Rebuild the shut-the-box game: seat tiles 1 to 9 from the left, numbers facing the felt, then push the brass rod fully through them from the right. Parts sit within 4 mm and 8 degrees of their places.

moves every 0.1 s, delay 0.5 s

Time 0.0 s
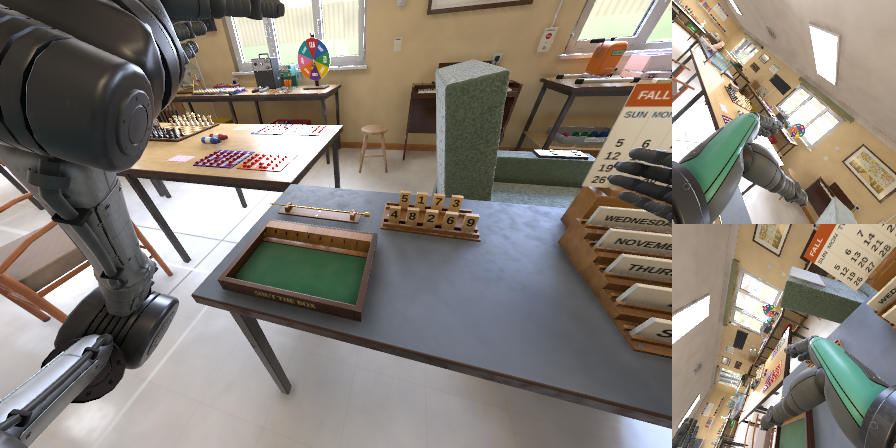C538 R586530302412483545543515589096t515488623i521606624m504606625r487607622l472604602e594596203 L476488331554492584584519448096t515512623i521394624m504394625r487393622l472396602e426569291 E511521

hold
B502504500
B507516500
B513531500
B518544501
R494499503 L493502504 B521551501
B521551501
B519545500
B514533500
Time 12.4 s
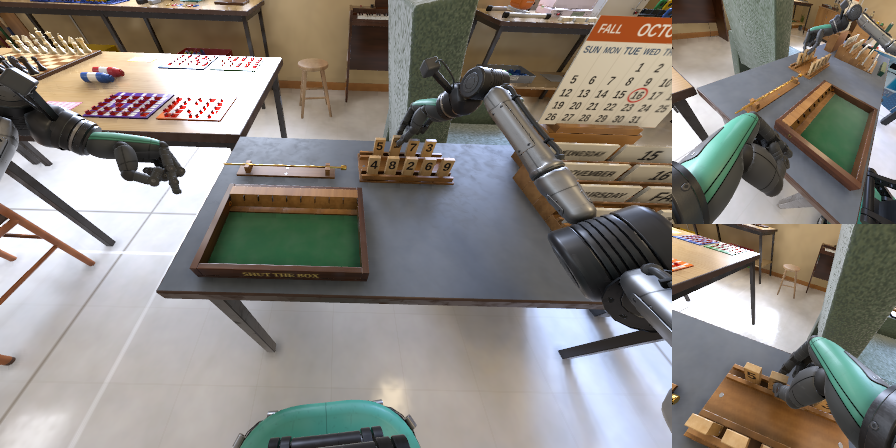C551 R547579391458591501502500600002t515533624i516556626m506544573r490540565l479539558e587556285 L426576334551570450441486420000t521456581i518452625m506457574r490460566l478461560e396561260 E495533

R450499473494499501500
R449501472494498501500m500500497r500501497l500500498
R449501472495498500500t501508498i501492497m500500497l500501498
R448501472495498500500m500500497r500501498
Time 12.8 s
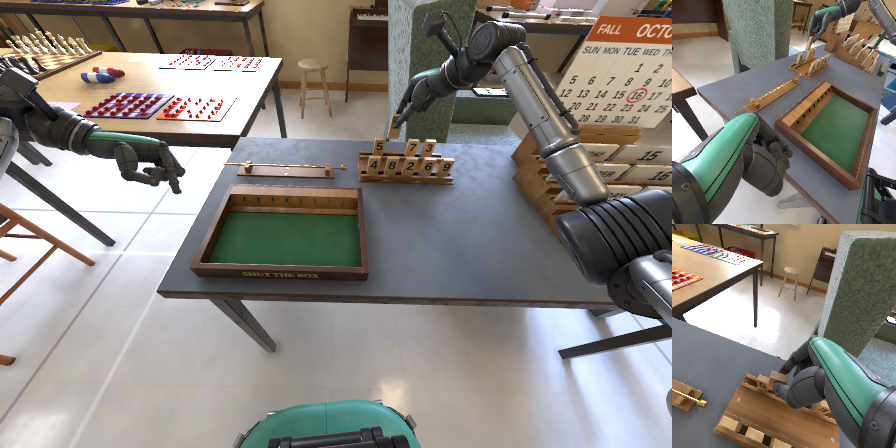C551 R540564387458591499501502600002t515533624i517555626m506544569r491540561l479539555e586551288 L426576334551570450441486420000t521456581i518452625m506457574r490460566l478461560e396561260 E495533

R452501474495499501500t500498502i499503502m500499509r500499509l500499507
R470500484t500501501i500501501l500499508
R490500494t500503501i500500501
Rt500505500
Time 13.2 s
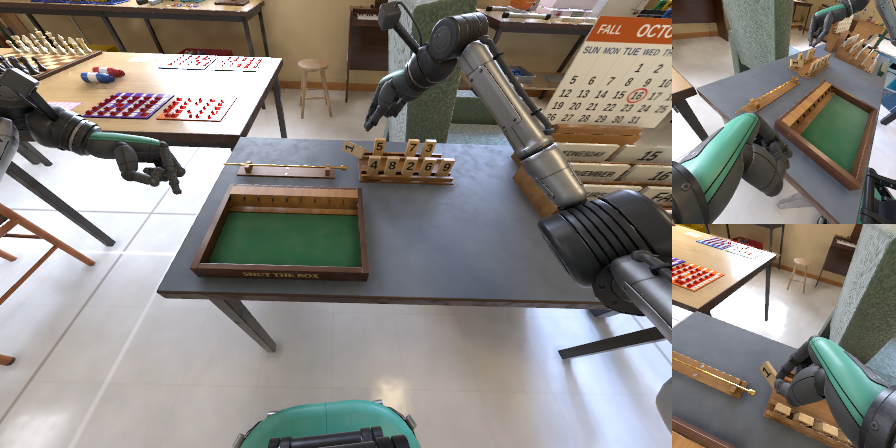C551 R520564376457590492500509600000t515538623i518549624m506544565r490541558l479540553e583553289 L426576334551570450441486420000t521456581i518452625m506457574r490460566l478461560e396561260 E495533

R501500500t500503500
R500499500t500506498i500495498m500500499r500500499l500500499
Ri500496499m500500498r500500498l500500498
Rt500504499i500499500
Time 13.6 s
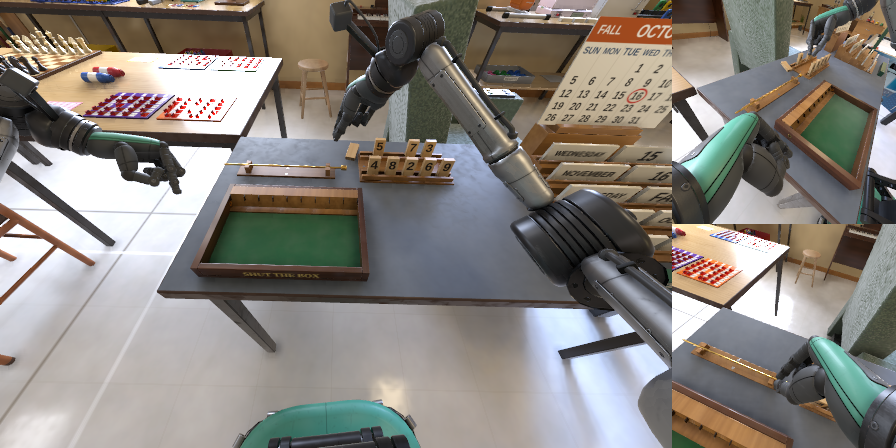C551 R504564367457589487498514599000t515537624i517551625m506543572r490540564l479539558e576555290 L426576334551570450441486420000t521456581i518452625m506457574r490460566l478461560e397561260 E495533

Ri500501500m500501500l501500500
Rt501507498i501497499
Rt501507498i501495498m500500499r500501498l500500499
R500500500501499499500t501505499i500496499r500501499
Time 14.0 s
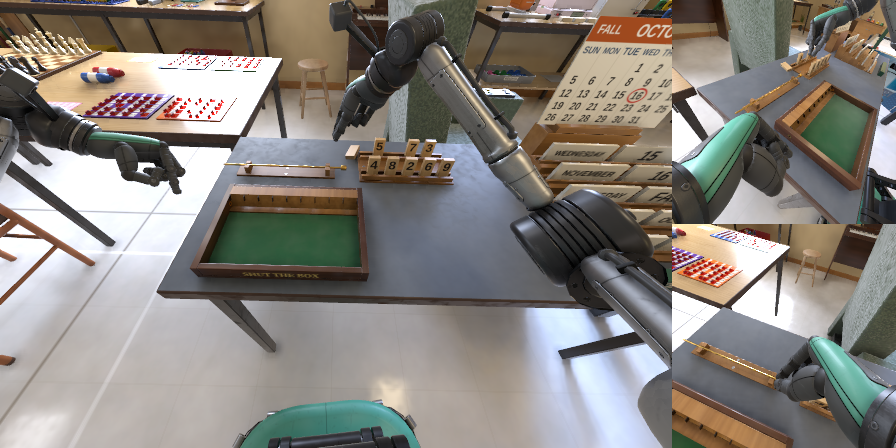C551 R504564367457589487498514599000t514539625i517549625m506543573r490540566l478539559e576555290 L426576334551570450441486420000t521456581i518452625m506457574r490460566l478461560e396561260 E495533

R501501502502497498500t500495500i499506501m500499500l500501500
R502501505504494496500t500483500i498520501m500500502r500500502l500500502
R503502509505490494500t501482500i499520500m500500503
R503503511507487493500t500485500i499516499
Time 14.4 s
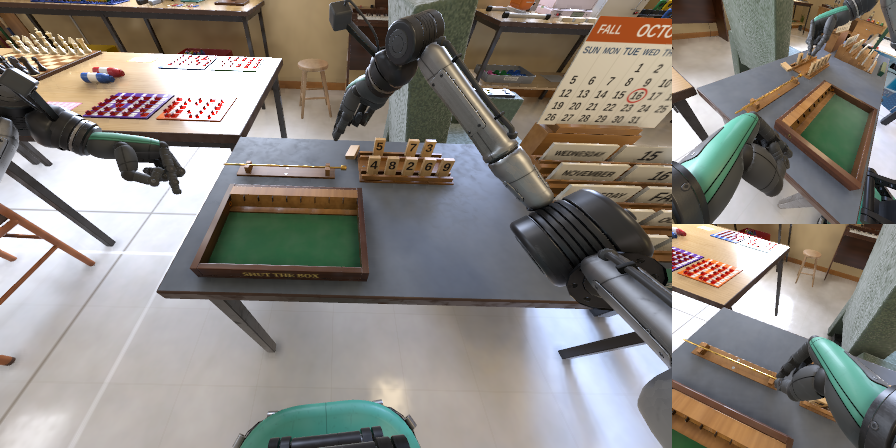C551 R504564367457589487498514599000t514540625i517552626m506544573r490540565l479539558e576555290 L426576334551570450441486420000t521456581i518452625m506457574r490460566l478461560e396561260 E495533

R504504512508486492500i500507499r500500501
R504504512508486492500i500502499
R504503511508485491500
R504504511509485491500
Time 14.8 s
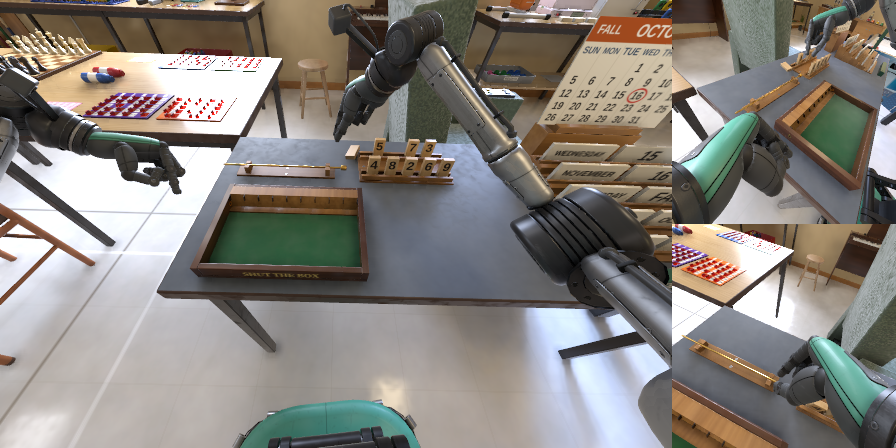C551 R504565369461591487493511599007t515531625i515563627m506543573r490541565l478539559e576554291 L426576334551570450441486420000t521456581i518452625m506457574r490460566l478461560e396561260 E495533

R504504512509485491500
R504504512508486492500
R504504512508486492500
R505505511508485491500
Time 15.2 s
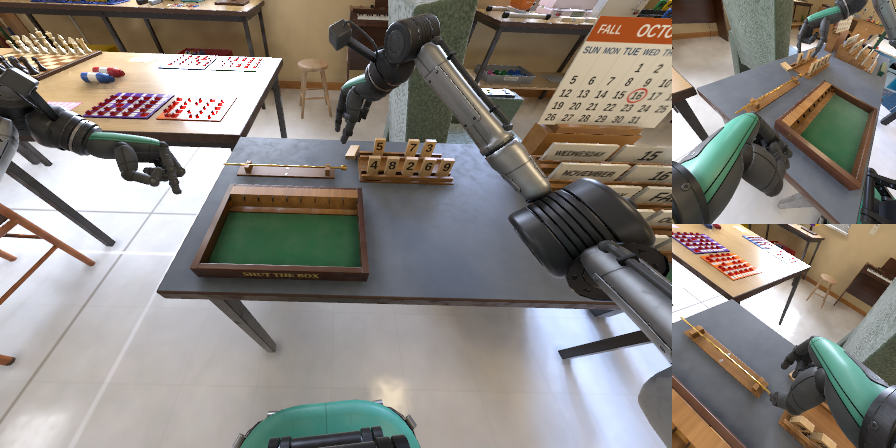C551 R506567373473596490476503597023t515521625i515573626m506543574r490541566l478539559e574552292 L426576334551570450441486420000t521456581i518452625m506457574r490460566l478461560e396561260 E495533

R505504511509485491500
R504504511509485492500
R504504511508485492500
R505505511508485491500
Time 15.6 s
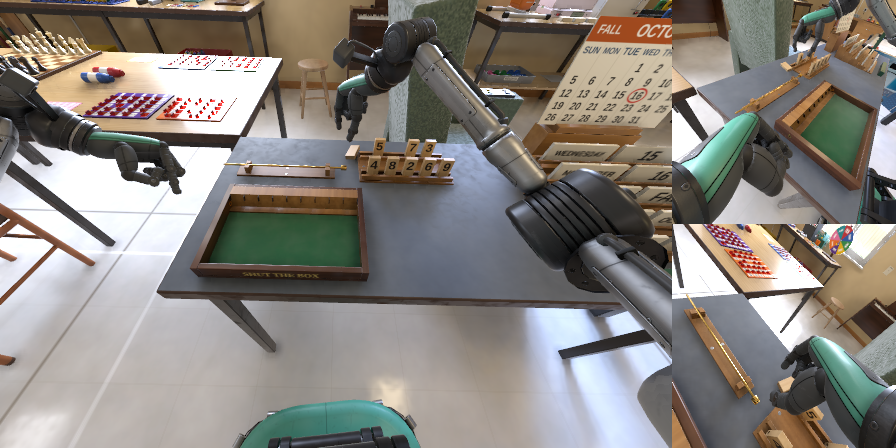C551 R509569379488599498454496589023t515520625i515573625m506543574r490541566l478539559e572549293 L426576334551570450441486420000t521456581i518452625m506457574r490460566l478461560e396561260 E495533

R505505511509486491500
R504505511509486491500
R505505511508485492500
R505506511508485492500
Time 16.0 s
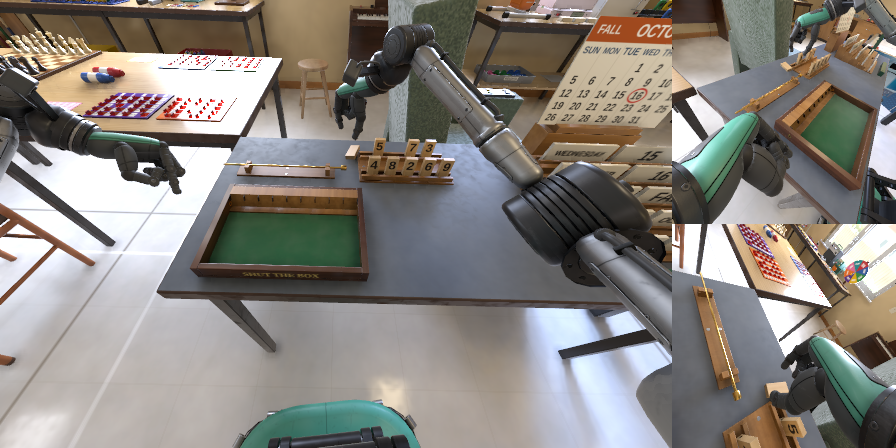C551 R511571384499600509435493576023t515520625i515573625m506543574r490541566l478539559e570548294 L426576334551570450441486420000t521456581i518452625m506457574r490460566l478461560e396561260 E495533

R505509511508485491500
R505511511509485491500
R505513511509485491500
R506516511508486492500
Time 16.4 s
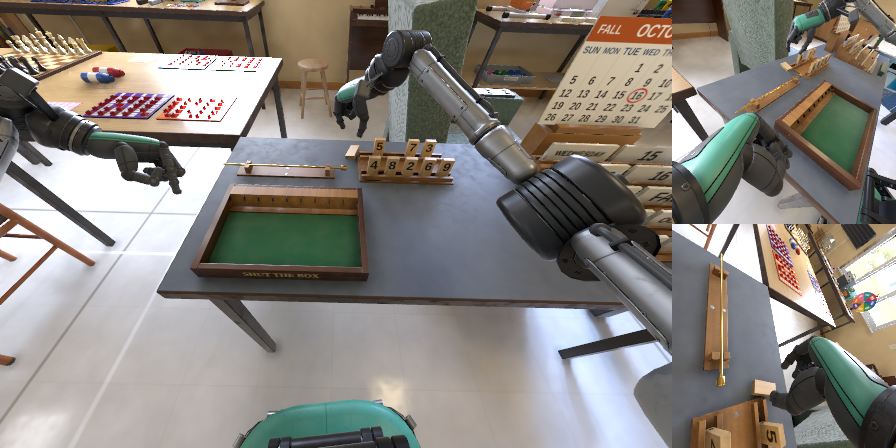C551 R513573389509597521420494560023t515520625i515573625m506543574r490541566l478539559e568546295 L426576334551570450441486420000t521456581i518452625m506457574r490460566l478461560e396561260 E495533

R505519510507486492500
R504519508506488493500
R503515506505491495500
R502509504503495497500
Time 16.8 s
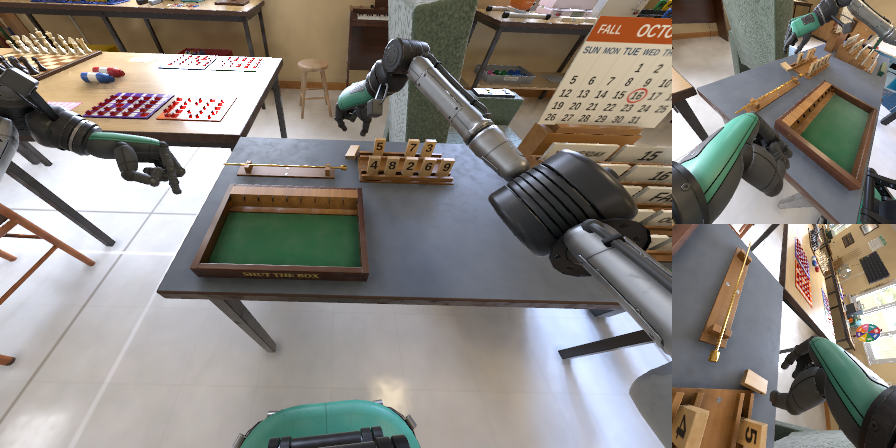C551 R516577395515593535409499541023t515520625i515573625m506543574r490541566l478539559e565545295 L426576334551570450441486420000t521456581i518452625m506457574r490460566l478461560e396561260 E495533

R501503502502498499500
hold
hold
hold
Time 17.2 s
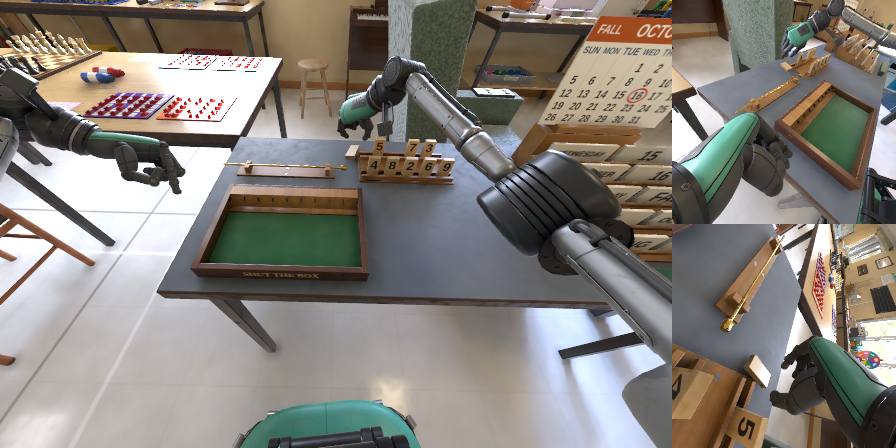C551 R518583399517588545403506525023t515520625i515573625m506543574r490541566l478539559e562545295 L426576334551570450441486420000t521456581i518452625m506457574r490460566l478461560e396561260 E495533

R500506499500500498500
R499511500499500497500
R498514500
R498512500500501499500
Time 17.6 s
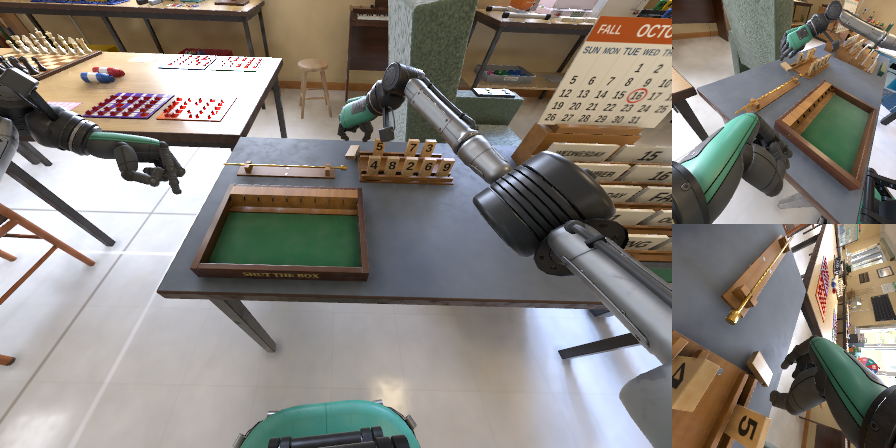C551 R518586400517586549402507521023t515520625i515573625m506543574r490541566l478539559e560546295 L426576334551570450441486420000t521456581i518452625m506457574r490460566l478461560e396561260 E495533

R500512500
R500509500
R500505500
hold
hold
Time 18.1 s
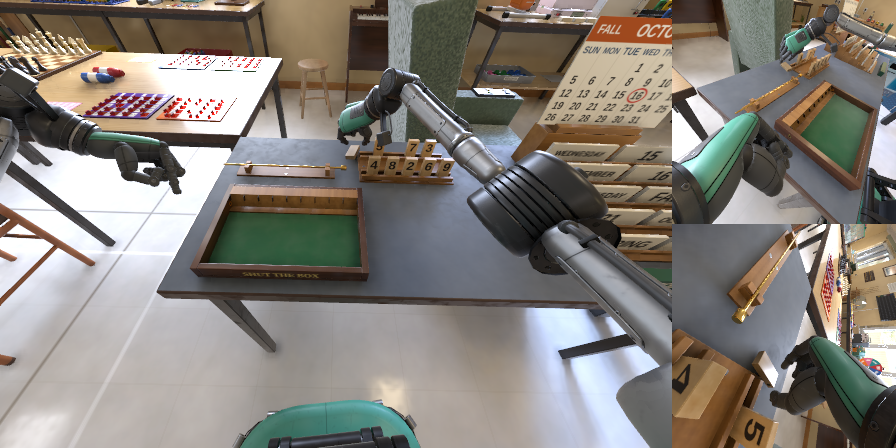C551 R518589400519586548403510521023t515520625i515573625m506543574r490541566l478539559e558546296 L426576334551570450441486420000t521456581i518452625m506457574r490460566l478461560e396561260 E495533

Rt501505499i500498500
Rt501507499i500496500
Rt500506500
Ri500496500
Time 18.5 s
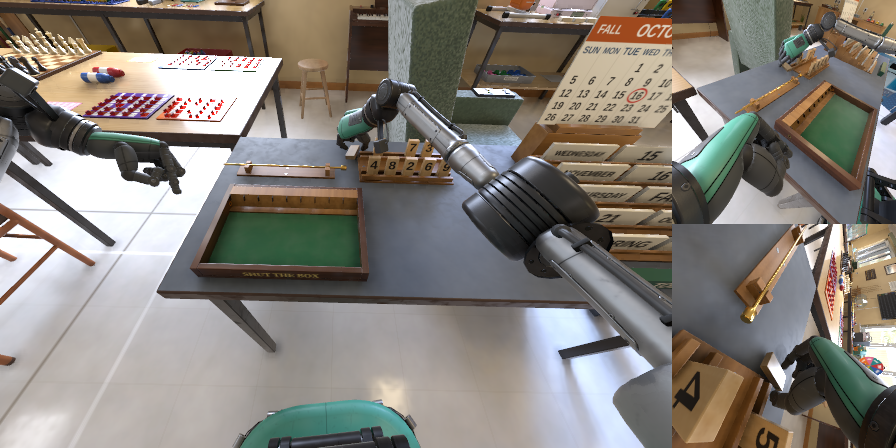C551 R517593400520585548403510522023t515520625i515573625m506543574r490541566l478539559e558547295 L426576334551570450441486420000t521456581i518452625m506457574r490460566l478461560e396561260 E495533

Rt500503500i500495500
Rt500504500
Rt500504500i500495500
Rt500504499i501495499m500500499
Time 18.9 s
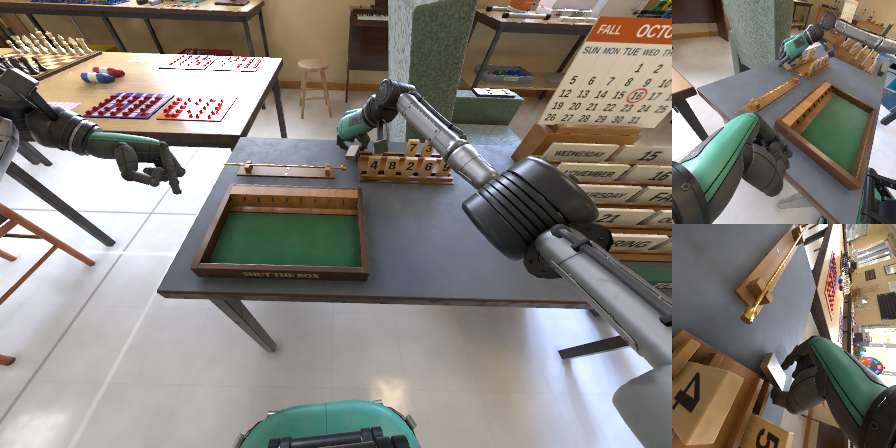C551 R517593400520585548403510522017t515525624i515571625m506543574r490541566l478539559e558547295 L426576334551570450441486420000t521456581i518452625m506457574r490460566l478461560e396561260 E495533

Rt501509497i502490497m500500497r500500497l501500498
Rt501513496i502485496
Ri502486496m500500497l501501497
Rt502513496m500500497r499500497
Rt501509498i501491498m500500497l500500498
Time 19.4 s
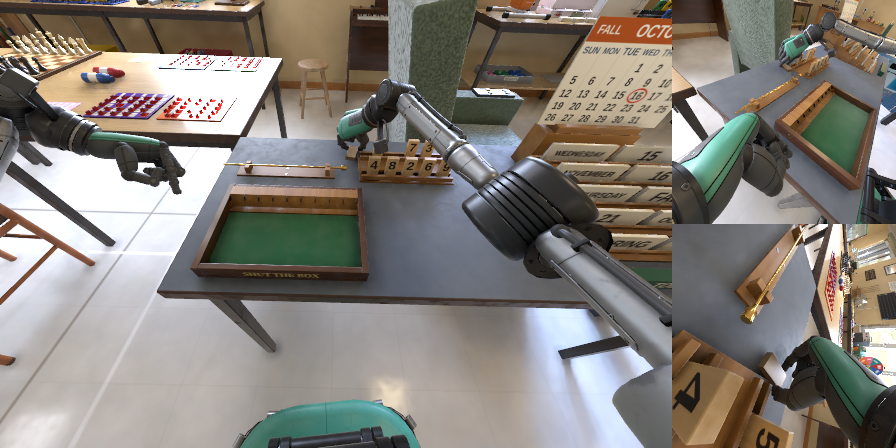C551 R517593400520585548403510522013t515528625i515568626m506543574r490541566l478539559e558547295 L426576334551570450441486420000t521456581i518452625m506457574r490460566l478461560e396561260 E495533

Rt501505499i500494499m500500497r500500497l500500498
Rm500500497r500501497l500500498
R496496499501501501500i501494499m500500497l500501498
R491494498502503503500m500501498
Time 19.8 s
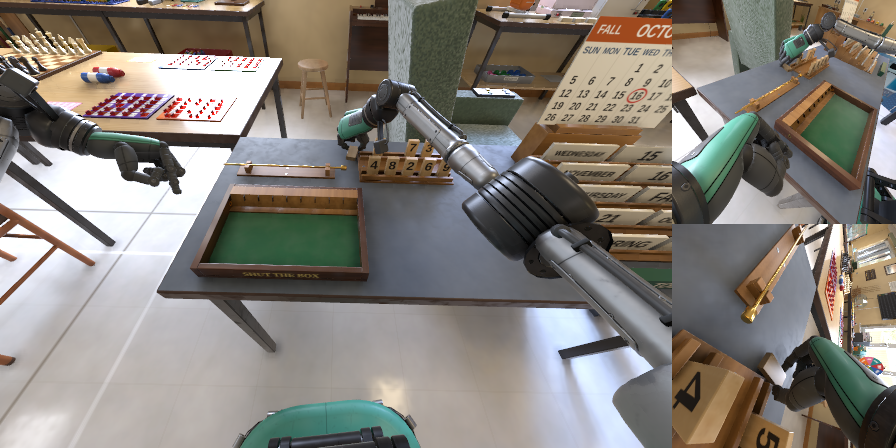C551 R517593400520585548403510522011t515529624i515567625m506543571r491541563l479539557e558547295 L426576334551570450441486420000t521456581i518452625m506457574r490460566l478461560e396561260 E495533

R485495496503504505500
R483501495503505506500t501505499i501495499r500501499
R485504496503504505500i500497499e506508497
R490507498502503503500i500497499e504505498
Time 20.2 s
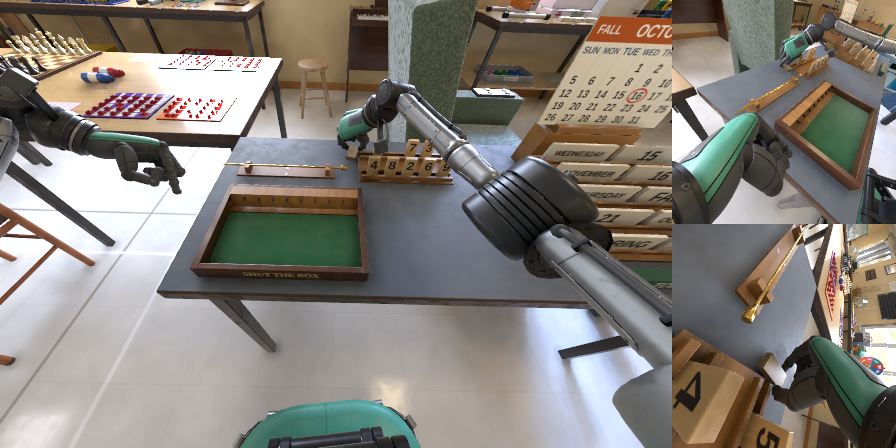C551 R517593400520585548403510522012t515529624i515567625m506544567r490541560l479540554e558547295 L426576334551570450441486420000t521456581i518452625m506457574r490460566l478461560e396561260 E495533

R495507499t502505499i500496499m500500499l500500499
Rt503506499r500500499
Rt503502500i500501500m500500501r500500501l500500501
Rt504494501i500508501m500500504r500498503l501498503
